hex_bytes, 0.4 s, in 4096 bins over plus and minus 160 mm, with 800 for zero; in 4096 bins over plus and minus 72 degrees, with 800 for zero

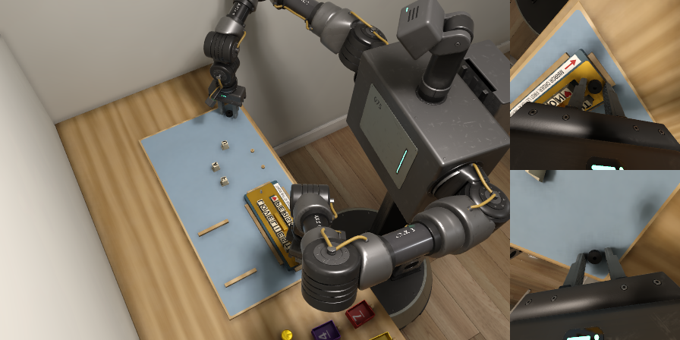R -101 1216 1016, 0 100 0, -94 0 35, 36. L 113 1192 504, 0 100 0, -38 0 -93, 31. Base. Camera 2061, -1 84 54, 100 1 0

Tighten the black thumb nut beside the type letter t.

7FC8038038038017FFFF6800800800800800800B85800800800
